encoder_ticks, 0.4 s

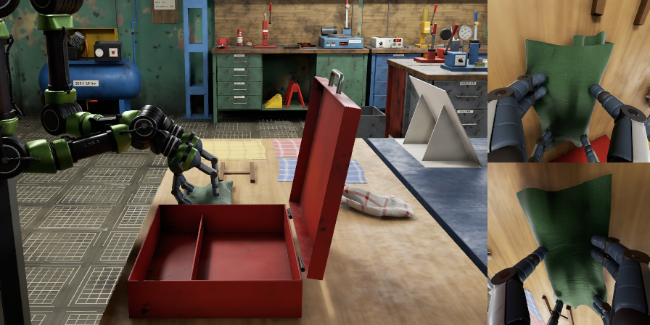R joints -27 -8 107 -35 -45 -141, 528 -72 37, 39 0 -92, -92 0 -39, 66, tips 0 -41 145, 12 42 147, -12 42 147. L joints -28 -9 108 -36 -46 -140, 520 67 38, 39 0 -92, 92 0 39, 66, tips 0 41 145, 12 -42 146, -12 -42 146. Torso joints 680. Base. Camera 671 -1552 545, -2 96 -27, 100 2 0
1743,1958,3271,1653,1537,447,66,0,-41,145,12,42,147,-12,42,147,1728,1950,3280,1642,1530,458,66,0,41,145,12,-42,146,-12,-42,146,680,0,0,2048

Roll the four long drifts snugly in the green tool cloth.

1791,2064,3239,1809,1387,296,66,0,-42,145,12,41,147,-12,41,147,1774,2047,3259,1798,1381,308,67,0,43,145,12,-42,146,-12,-41,146,680,0,0,2048
